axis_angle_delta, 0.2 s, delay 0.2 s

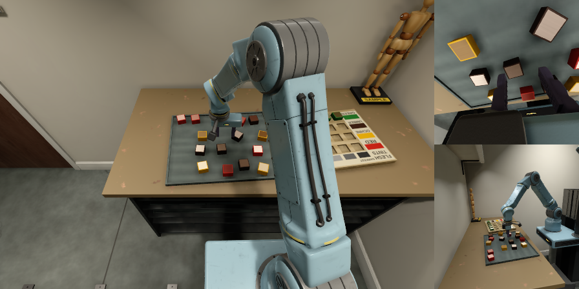R 539 164 85, 0 0 -100, -5 -100 0, 46. Base. Camera 16 183 662, 63 -1 -78, -2 -100 0

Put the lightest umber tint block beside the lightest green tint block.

position: -2.3 8.1 -0.8; rotation: 0.19 -0.01 -0.98 2.0
base: 0.0 0.0 0.0
